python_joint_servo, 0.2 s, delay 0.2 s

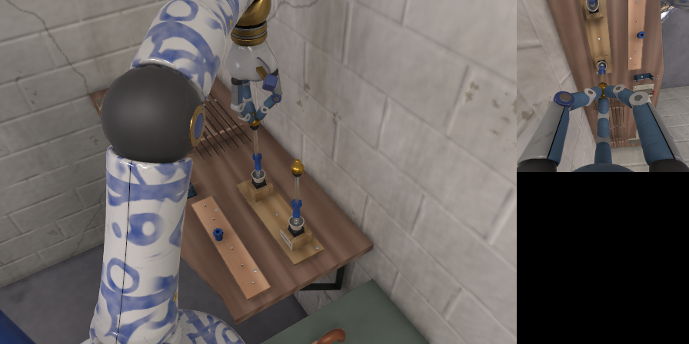R joints -21 21 17 73 -5 88 -95, 453 260 232, -2 0 -100, -67 74 1, 6, tips 0 -10 146, 10 5 146, -10 7 146. Torso joints 269. Camera 87 -256 699, 41 58 -70, 78 -62 -5
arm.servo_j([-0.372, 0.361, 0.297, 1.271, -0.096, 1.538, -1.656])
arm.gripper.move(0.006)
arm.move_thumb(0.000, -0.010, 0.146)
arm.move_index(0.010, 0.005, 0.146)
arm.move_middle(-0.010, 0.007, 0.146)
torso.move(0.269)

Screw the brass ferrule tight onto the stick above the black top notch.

arm.servo_j([-0.463, 0.358, 0.172, 1.270, -0.055, 1.538, -0.839])
arm.gripper.move(0.000)
arm.move_thumb(0.000, -0.001, 0.141)
arm.move_index(-0.003, -0.001, 0.139)
arm.move_middle(0.002, -0.001, 0.139)
